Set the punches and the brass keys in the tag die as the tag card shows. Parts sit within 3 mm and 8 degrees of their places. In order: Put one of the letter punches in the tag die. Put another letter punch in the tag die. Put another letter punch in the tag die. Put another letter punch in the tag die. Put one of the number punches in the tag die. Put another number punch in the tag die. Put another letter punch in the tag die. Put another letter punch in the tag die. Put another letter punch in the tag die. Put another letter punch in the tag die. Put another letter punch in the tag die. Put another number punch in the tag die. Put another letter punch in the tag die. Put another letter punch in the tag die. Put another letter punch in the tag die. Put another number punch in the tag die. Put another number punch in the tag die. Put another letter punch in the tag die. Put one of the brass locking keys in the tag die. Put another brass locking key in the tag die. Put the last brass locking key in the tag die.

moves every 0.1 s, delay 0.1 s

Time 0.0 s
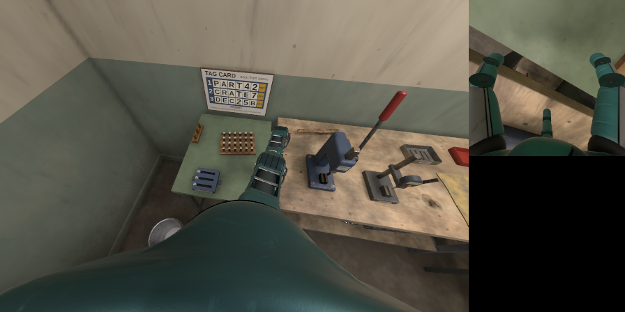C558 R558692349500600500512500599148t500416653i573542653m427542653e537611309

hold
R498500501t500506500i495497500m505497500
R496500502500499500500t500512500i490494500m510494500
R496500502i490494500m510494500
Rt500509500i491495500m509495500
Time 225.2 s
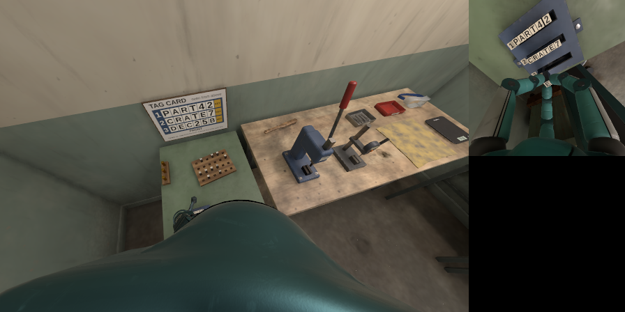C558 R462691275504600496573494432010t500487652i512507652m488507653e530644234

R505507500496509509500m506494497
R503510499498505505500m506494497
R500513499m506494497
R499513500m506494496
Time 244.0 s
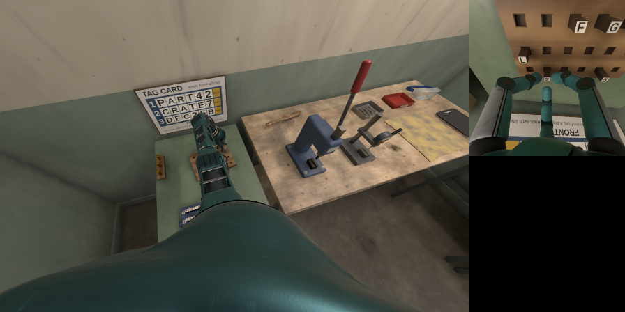C558 R482683386488597523401487505020t500481652i516509652m484509652e490610311

R500507500t500502500i498499500m502499500
R500504500t500504500i496498500m504498500
R500503500t500504500
Rt500504500i496498500m504498500
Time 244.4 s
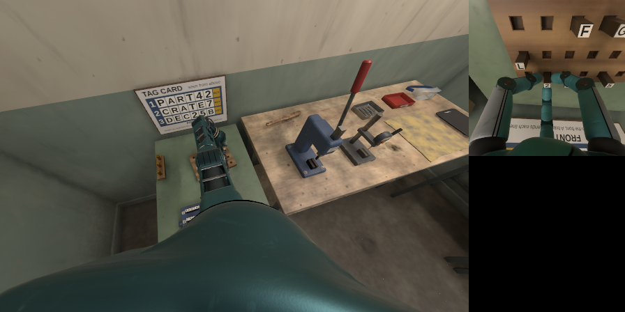C558 R482685386488597523401487505015t500484652i514508652m486508652e490609312

Rt500504500i496498500m504497500
Rt500501500i498499499m503498499
Rt500504498i493496496m507496496
Rt500507495i489494493m511494493
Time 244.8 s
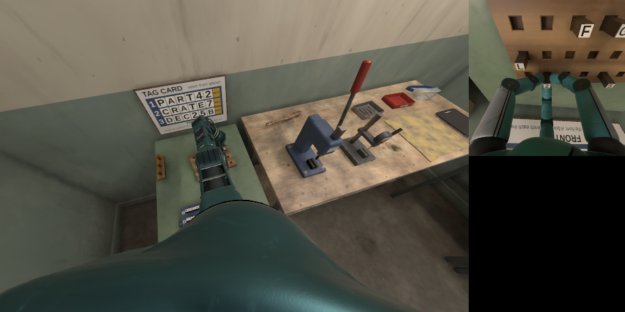C558 R482685386488597523401487505012t500485653i513507653m488507653e489609313

Rt500507496i491495494m509495494
R500498501t500505498i494497497m505497497
R500493501t500504498i496497497m503498498
R500485500i496497498
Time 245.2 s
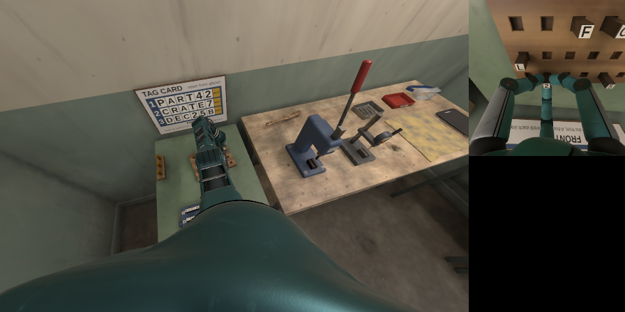C558 R482685385489597523401487505010t500485652i512507652m490506651e489609312

R500477500t500504498i496497498m503498499
R500472496500497500500i496497498
R500470487499491500500i496497498
R499474476499484500500t500505498i495496498m504497498
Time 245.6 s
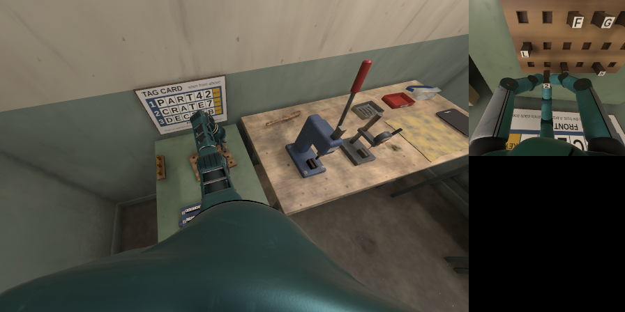C558 R482675384488597523401487501011t500485652i512507652m489506652e491616307

R499485464499476499500i494496497m505497497
R499494454498469499500i495496497
R499498448498465499500i495496497
R499500445499462499500i495496497m504497498
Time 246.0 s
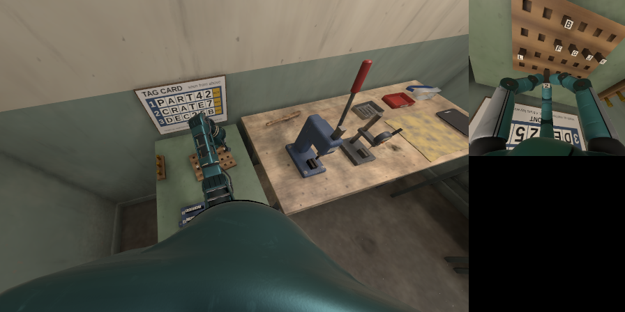C558 R481669370482597516405488470010t500485652i512507652m489506652e494628295

R498502444499461498500i495496498m504497498
R498503445499462498500i495496498m504497498
R498503448499464499500i495495498m504497498
R498503453500467499500i495495497m504497498
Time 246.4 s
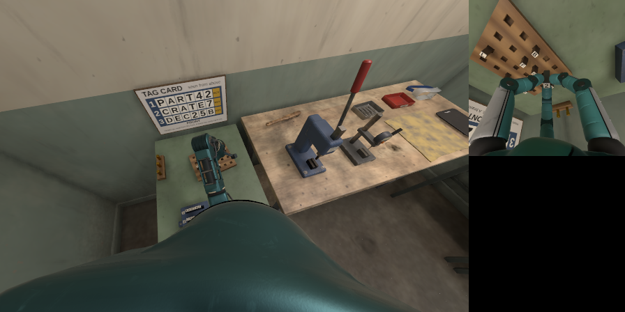C558 R480669346479598504436489424010t500485652i512507652m489506652e500641274

R498507460500472499500i495495497m504497498
R499511466500477499500i496495497m504497498
R499517476499484499500i497496497m502498498
R499522487499491500500t500504498i498496498m501498499
